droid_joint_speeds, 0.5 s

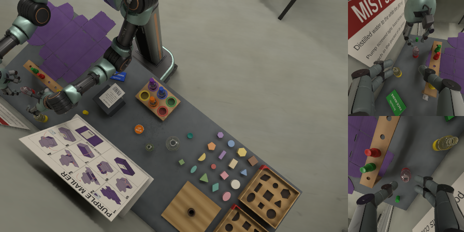R joints 47 -12 57 -8 -104 -24, 633 -133 160, 0 0 -100, 87 50 0, 34, tips 0 -26 146, 12 25 147, -12 25 147. L joints 27 -6 89 38 -89 25, 617 36 236, 33 -70 -64, -94 -31 -14, 54, tips 0 36 145, 12 -35 147, -12 -35 147. Torso joints 843. Base. Camera 435 667 1303, -13 -10 -99, -62 78 0

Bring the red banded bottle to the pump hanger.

[-0.03, 0.03, 0.02, 0.02, 0.02, 0.00, 0.73, 0.000, 0.000, 0.000, 0.000, 0.000, 0.000, 0.000, 0.000, 0.000, 0.00, 0.00, 0.00, 0.00, 0.00, 0.00, 0.57, 0.000, 0.000, 0.000, 0.000, 0.000, 0.000, 0.000, 0.000, 0.000, 0.000, 0.000, 0.000, 0.000]
